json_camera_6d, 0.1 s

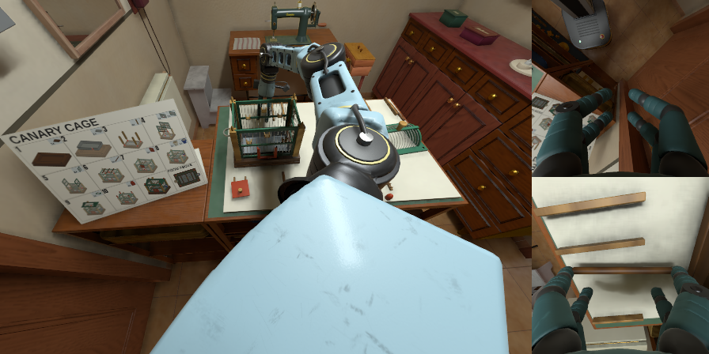R -12 -307 797, -14 53 84, -4 84 -54, 112, tips 18 -68 130, 19 72 128, -19 54 134, -19 -50 136. L -436 198 119, 0 54 84, -69 61 -39, 21, tips 19 18 131, 19 -18 131, -19 -19 131, -19 18 131. Base. Head -58 57. Camera 559, 0 -54 -84
{"right": {"position": [-0.012, -0.307, 0.797], "rotation": [0.988, 0.114, 0.099, -0.043, 0.840, -0.541], "gripper": 0.112, "thumb": [0.018, -0.068, 0.130], "index": [0.019, 0.072, 0.128], "middle": [-0.019, 0.054, 0.134], "ring": [-0.019, -0.050, 0.136]}, "left": {"position": [-0.436, 0.198, 0.119], "rotation": [0.722, 0.580, -0.376, -0.691, 0.606, -0.394], "gripper": 0.021, "thumb": [0.019, 0.018, 0.131], "index": [0.019, -0.018, 0.131], "middle": [-0.019, -0.019, 0.131], "ring": [-0.019, 0.018, 0.131]}, "base": [0.000, 0.000, 0.000], "head": [-1.007, 1.000]}

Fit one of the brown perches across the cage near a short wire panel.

{"right": {"position": [-0.012, -0.307, 0.796], "rotation": [0.988, 0.115, 0.099, -0.043, 0.840, -0.541], "gripper": 0.110, "thumb": [0.018, -0.057, 0.134], "index": [0.019, 0.055, 0.134], "middle": [-0.019, 0.053, 0.134], "ring": [-0.019, -0.050, 0.136]}, "left": {"position": [-0.436, 0.198, 0.119], "rotation": [0.722, 0.581, -0.375, -0.691, 0.606, -0.394], "gripper": 0.021, "thumb": [0.019, 0.019, 0.130], "index": [0.019, -0.018, 0.131], "middle": [-0.019, -0.018, 0.132], "ring": [-0.019, 0.018, 0.131]}, "base": [0.000, 0.000, 0.000], "head": [-1.006, 1.000]}
